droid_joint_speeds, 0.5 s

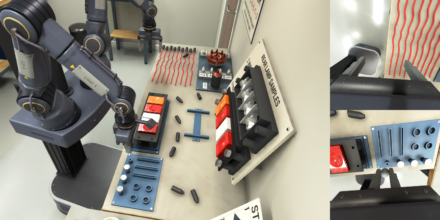R joints -21 27 -20 116 -17 40 6, 399 -197 94, 0 0 -100, 16 -99 0, 21. L joints 14 -1 -37 121 -18 45 -120, 229 459 130, 0 0 -100, 99 16 0, 104. Torso joints 524. Base. Camera 681 -679 773, -22 71 -67, 95 31 2

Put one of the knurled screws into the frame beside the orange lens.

[-0.42, 0.20, 0.19, -0.17, 0.05, 0.16, 0.34, 1.00, 0.00, 0.00, 0.00, 0.00, 0.00, 0.00, 0.00, 0.05, 0.000, 0.000, 0.000, 0.000]
